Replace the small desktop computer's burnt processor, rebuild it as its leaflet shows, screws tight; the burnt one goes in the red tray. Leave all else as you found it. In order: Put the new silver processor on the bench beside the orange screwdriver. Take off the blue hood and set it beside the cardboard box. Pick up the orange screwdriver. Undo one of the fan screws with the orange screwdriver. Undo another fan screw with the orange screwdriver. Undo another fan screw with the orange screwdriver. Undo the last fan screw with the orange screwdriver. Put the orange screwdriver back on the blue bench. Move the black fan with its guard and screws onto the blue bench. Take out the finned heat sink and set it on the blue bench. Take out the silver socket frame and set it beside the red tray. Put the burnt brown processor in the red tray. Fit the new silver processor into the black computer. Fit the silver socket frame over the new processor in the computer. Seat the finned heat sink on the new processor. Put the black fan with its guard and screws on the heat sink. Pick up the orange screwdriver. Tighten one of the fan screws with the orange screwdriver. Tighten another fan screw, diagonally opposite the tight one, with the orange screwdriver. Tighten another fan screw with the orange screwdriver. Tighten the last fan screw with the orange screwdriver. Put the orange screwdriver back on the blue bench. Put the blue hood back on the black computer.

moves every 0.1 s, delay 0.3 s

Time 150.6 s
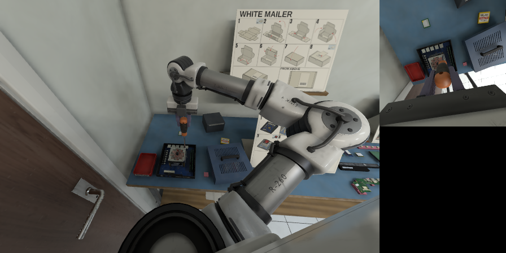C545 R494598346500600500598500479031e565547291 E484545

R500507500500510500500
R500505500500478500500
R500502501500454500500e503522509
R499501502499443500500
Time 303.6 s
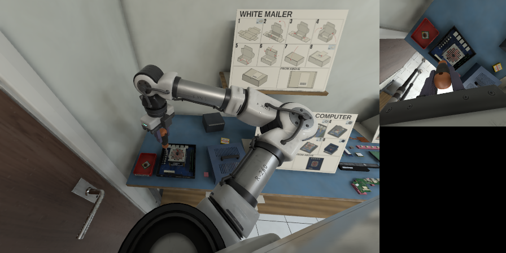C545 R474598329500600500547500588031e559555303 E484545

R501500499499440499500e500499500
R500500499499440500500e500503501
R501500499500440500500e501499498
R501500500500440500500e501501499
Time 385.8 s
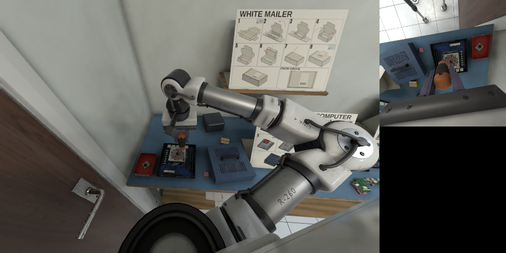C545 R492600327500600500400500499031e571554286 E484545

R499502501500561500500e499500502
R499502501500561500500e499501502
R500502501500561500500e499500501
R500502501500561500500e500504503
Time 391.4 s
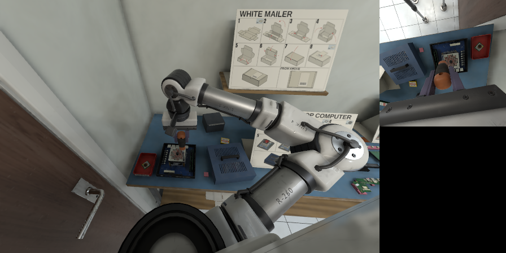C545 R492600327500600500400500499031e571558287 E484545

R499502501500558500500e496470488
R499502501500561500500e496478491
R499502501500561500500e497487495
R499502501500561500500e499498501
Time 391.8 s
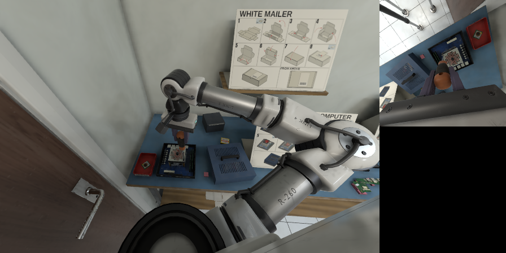C545 R492600327500600500408500540031e571553286 E484545

R500502501500561500500e500502502
R500502501501561500500e500501501
R500502501500562500500e501502501
R501502501500559500500e500497499
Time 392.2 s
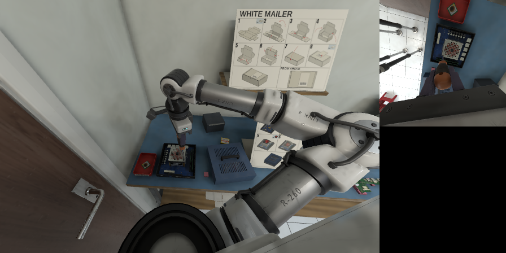C545 R492600327500600500471500596031e570547283 E484545

R501502501500546500500
R500500500500483500500e500502501
hold
hold
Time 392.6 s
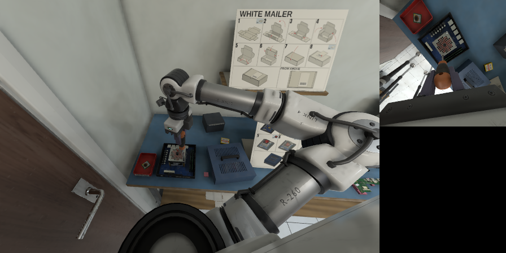C545 R492600328500600500550500586031e569547284 E484545

R500500500
hold
hold
R500500500500501500500
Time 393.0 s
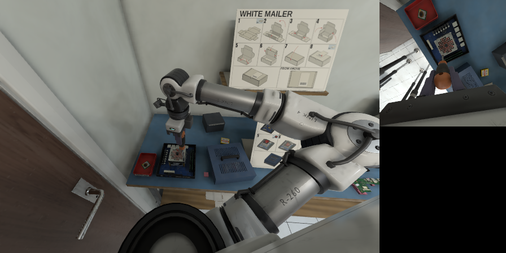C545 R492600328500600500530500595031e569547284 E484545

R501500500500502500500
hold
hold
hold
R500493500
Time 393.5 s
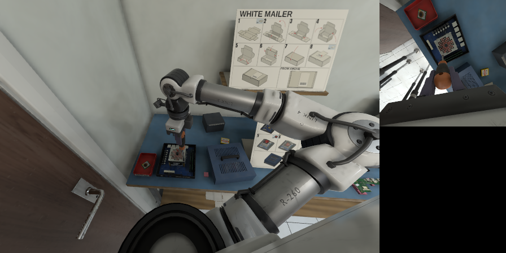C545 R492600328500600500531500595031e570547284 E484545

R499487501500497500500
R497487502500478500500
R493494505499457500500
R489499511499447499500
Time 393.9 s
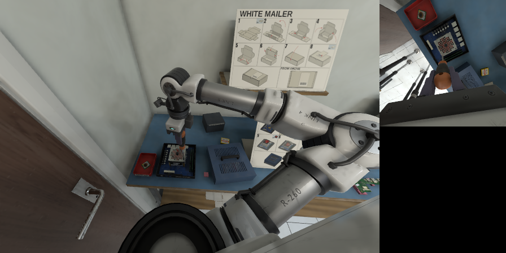C545 R492599328500600500531499595031e570547283 E484545

R485500515499445500500
R481499518500445500500e485506525
R479499521500445500500e482500524
R479499521500445499500e481496522
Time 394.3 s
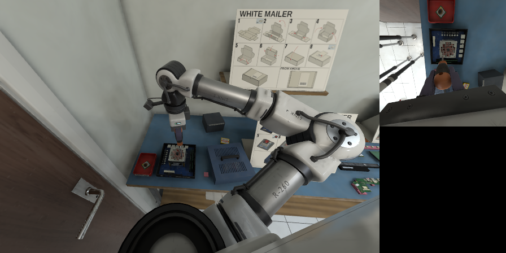C545 R488596331500600500472500596031e568553290 E484545

R480501521499444500500e482499521
R483500519500444500500e484501518
R487500515500445500500e487499513
R492500509500445500500e492503509
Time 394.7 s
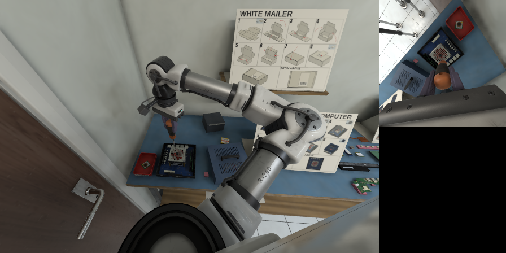C545 R480596339501600500412501547031e561554301 E484545

R497501505500444500500e497498502
R500503502500444500500e500503501
R501503501500448499500
R500502501500467500500
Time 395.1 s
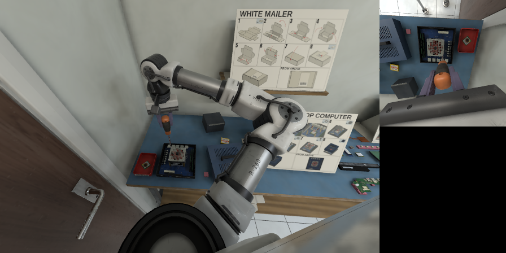C545 R475596345500600500405500469031e555555307 E484545

hold
R500500500500498500500
hold
hold
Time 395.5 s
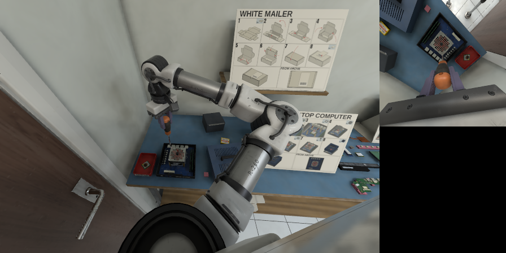C545 R475597346500600501438500421031e555558308 E484545

hold
R502500500
R504501500
R503502500
R501503500
R500504500
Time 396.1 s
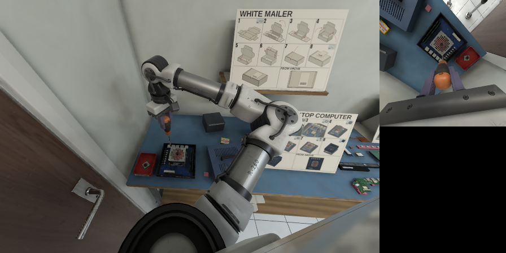C545 R476597346500600501439500421031e555558308 E484545

R500504500
hold
hold
R501500500
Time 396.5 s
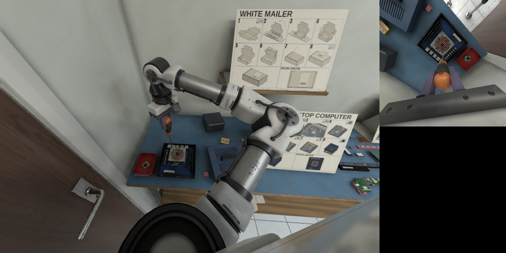C545 R476599346500600501439500421031e556559308 E484545

hold
hold
hold
R499501500500524499500
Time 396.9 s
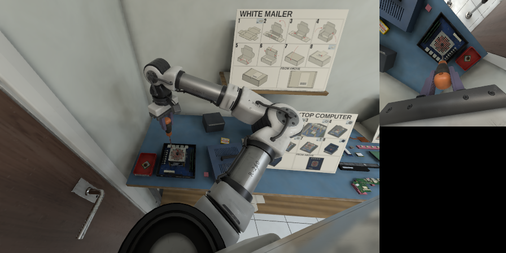C545 R476599346499600501439500421031e556559308 E484545

R498502500500548500500
R497502499500559500500e498477493
R498501500500559500500
R498501500500560500500
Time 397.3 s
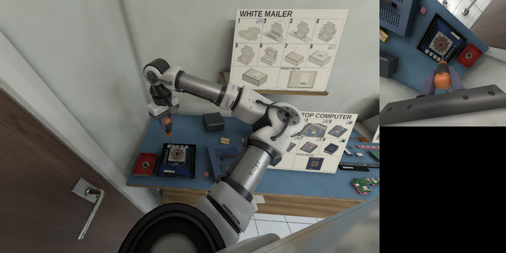C545 R476600346500600501423500436031e556558307 E484545

R498501500500560500500e498487496
R498501500500560500500e498494499
R499501501500560501500e499502502
R499501501500560501500e499500501
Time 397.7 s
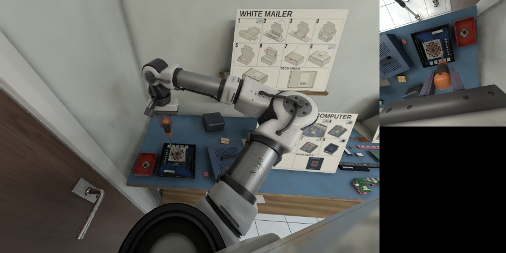C545 R475599346500600501402500517031e555549305 E484545

R499501501500559501500e499502502
R499501501500559501500e499501501
R500501502500560501500e500503502
R500501502500560501500e500501501
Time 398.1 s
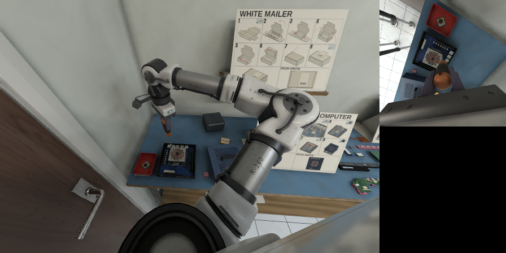C545 R475600346500600501449499586031e554547304 E484545

R500501501500560501500e500503501
R500501501500560501500e500501500
R501501501500560501500e500497498
R501501500500560501500e501500499
